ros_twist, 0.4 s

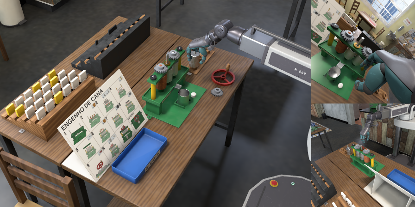R 723 -87 250, 0 0 -100, 100 -3 0, 44, tips 15 18 121, 23 77 123, 7 77 123, -9 31 79, -18 32 70. Base. Camera 215 1208 1324, 35 -62 -70, -87 -49 0

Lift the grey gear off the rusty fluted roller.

twist: {linear: {x: 0.122, y: 0.122, z: 0.149}, angular: {x: 0.00, y: 0.00, z: 0.00}}
gripper: {position: 0.044}
thumb: {thumb_x: 0.000, thumb_y: 0.000, thumb_z: 0.000}
index: {index_x: 0.000, index_y: 0.000, index_z: 0.000}
middle: {middle_x: 0.000, middle_y: 0.000, middle_z: 0.000}
ring: {ring_x: 0.000, ring_y: 0.000, ring_z: 0.000}
little: {little_x: 0.000, little_y: 0.000, little_z: 0.000}
cmd_vel: {linear: {x: 0.000, y: 0.000}, angular: {z: 0.000}}
